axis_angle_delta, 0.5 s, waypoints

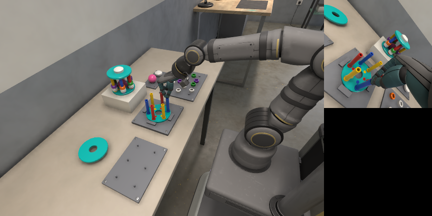R 407 -19 111, 0 0 -100, 100 -1 0, 0, tips 12 36 105, 14 44 106, 5 36 58. Base. Camera 163 454 545, 36 -63 -68, -90 -44 -7

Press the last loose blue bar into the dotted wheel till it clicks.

position: 2.4 -1.5 0.8; rotation: -0.44 -0.84 -0.33 0.3; thumb: 0.1 0.6 -0.2; index: 0.1 -0.5 -0.1; middle: 0.0 0.0 0.0
base: 0.0 0.0 0.0
